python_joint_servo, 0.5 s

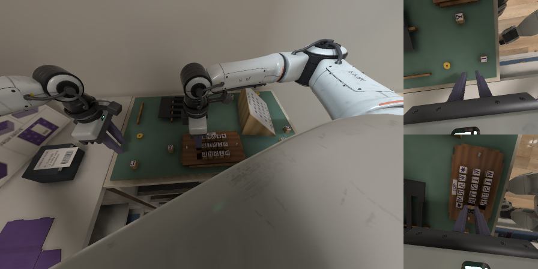R joints 80 43 -88 119 -99 89 10, 381 -153 73, 0 -1 -100, -91 41 0, 20. L joints 98 25 -108 89 -82 75 -52, 492 109 84, 0 0 -100, -91 41 0, 29. Torso joints 355. Base. Head -28 55. Camera 133 -34 513, 50 -27 -82, -48 -88 0
right.servo_j([1.401, 0.748, -1.542, 2.071, -1.726, 1.559, 0.171])
right.gripper.move(0.020)
left.servo_j([1.716, 0.439, -1.891, 1.555, -1.432, 1.317, -0.912])
left.gripper.move(0.029)
torso.move(0.355)
base.move(0.000, 0.000, 0.000)
head.move(-0.496, 0.963)

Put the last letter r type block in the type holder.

right.servo_j([1.384, 0.758, -1.549, 2.074, -1.744, 1.541, 0.171])
right.gripper.move(0.014)
head.move(-0.494, 0.963)
